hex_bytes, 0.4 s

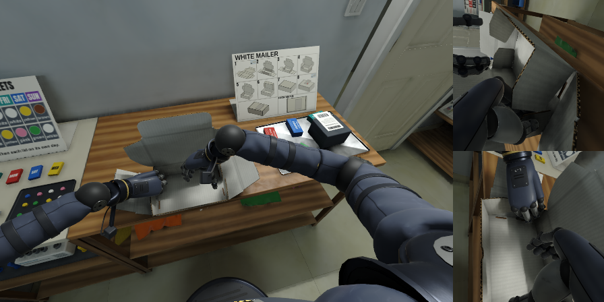R -80 529 318, 7 100 -7, -92 9 37, 78, tips 15 0 124, 21 94 126, 4 93 125, -13 94 122, -27 95 107. L -248 596 344, -13 77 63, -99 -4 -15, 0, tips 15 -40 124, 21 -52 126, 4 -52 124, -13 -50 122, -27 -48 109. Base. Head -14 50. Camera 636, 0 77 64, 100 0 0

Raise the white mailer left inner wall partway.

8BE7A281B8E286AB7F0CC7FF7D380180283680280082E8007FF82F80180080F7F9800800800800800800FFF800800800800800800800800800800800800800800800800800800800800
